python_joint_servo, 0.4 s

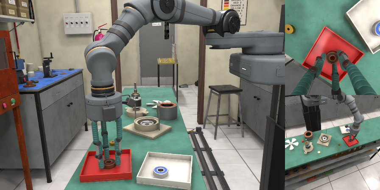R joints -4 -31 72 63 -14 53 -61, 599 286 885, -1 -1 -100, -99 12 0, 40. Torso joints 885. Base. Camera 458 898 1232, 5 -97 -24, -100 -5 -3
arm.servo_j([-0.077, -0.544, 1.253, 1.101, -0.247, 0.929, -1.071])
arm.gripper.move(0.040)
torso.move(0.885)
base.move(0.000, 0.000, 0.000)

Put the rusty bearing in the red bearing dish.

arm.servo_j([-0.074, -0.546, 1.251, 1.107, -0.246, 0.927, -1.071])
arm.gripper.move(0.051)
